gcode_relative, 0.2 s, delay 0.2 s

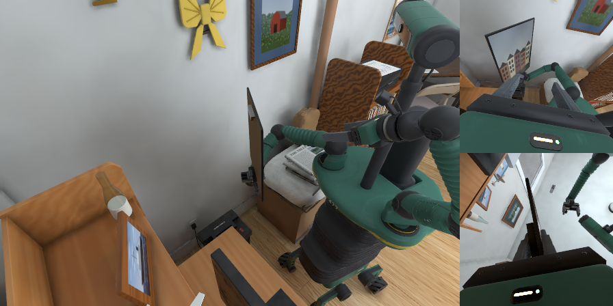R 501 -203 406, 20 55 81, -95 30 3, 23. L 348 33 722, 10 -82 -57, -99 -12 -1, 80. Base. Camera 853 457 1169, -26 -71 -65, -92 40 -6

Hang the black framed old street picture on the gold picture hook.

T1 G91 G1 X25.1 Y-33.4 Z25.3 A0.2 B0.2 C-6.2 S0.7
